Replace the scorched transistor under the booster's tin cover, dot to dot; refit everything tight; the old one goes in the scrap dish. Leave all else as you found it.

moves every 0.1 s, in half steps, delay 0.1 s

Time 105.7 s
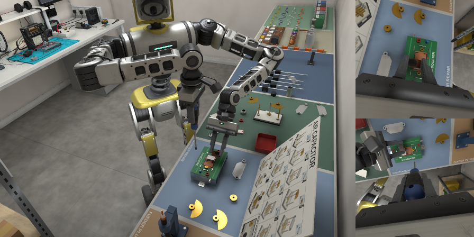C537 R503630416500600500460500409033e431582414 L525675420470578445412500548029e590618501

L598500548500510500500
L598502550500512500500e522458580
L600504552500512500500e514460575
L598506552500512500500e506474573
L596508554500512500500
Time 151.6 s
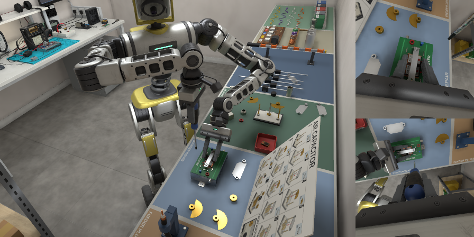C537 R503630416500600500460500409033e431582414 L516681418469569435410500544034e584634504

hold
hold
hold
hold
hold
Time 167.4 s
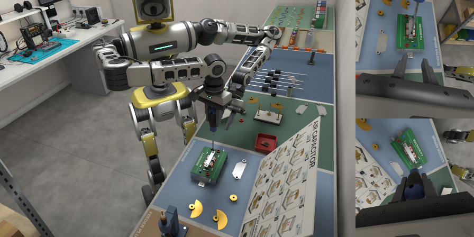C537 R521644428500600500415500553033e449587418 L531669450457571444420499561034e597609535

R498498500500394500500
R498498502500392500500
R498500500500392500500
R498500500500392500500
R498502500500392500500
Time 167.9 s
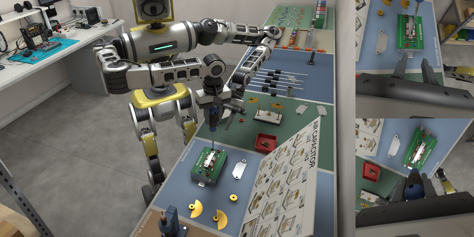C537 R520644428500600500406500465033e449588418 L531669450457571444420499561034e597609535

R498508498498392500500e502500500
R498512498498400500500
R500508500500438500500
R500504500500478500500
R500504500
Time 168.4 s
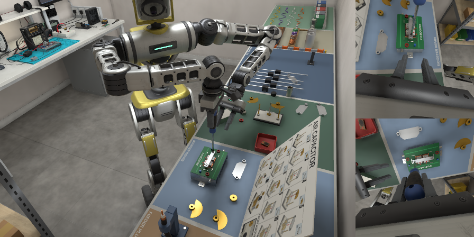C537 R520645428500600500459500409033e448589418 L531669450457571444420499561034e597609536

hold
R500504500500510500500
R502504500500550500500
R502504500500594500500
R502504500500616500500
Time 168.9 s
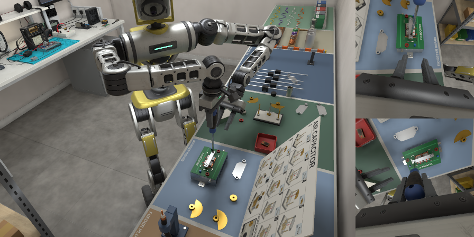C537 R520645428500600500438500421033e448589418 L531669450457571444420499561034e597609536

R502504500500620500500
R502504500500620500500
R502504500500622500500
R502504500500622500500
R502504498500620500500
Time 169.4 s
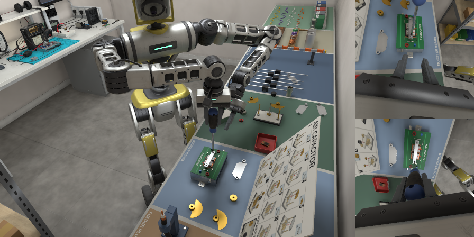C537 R520645428500600500402500521033e449588418 L531669450457571444420499561034e597609536

R502504498500620500500
R502504498500620500500
R500504498500620500500
R500504498500622500500
R500504498500622500500e502486502
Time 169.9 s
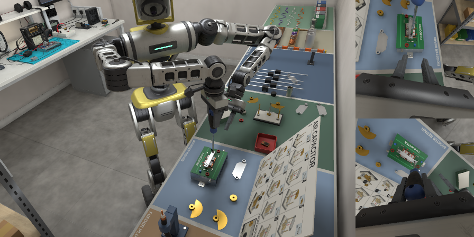C537 R521645428500600500487500599033e449586419 L531669450457571444420499561034e597609536

R500504498500620500500
R500504498500620500500
R498504498500620500500
R498504498500620500500
R498504498500620500500
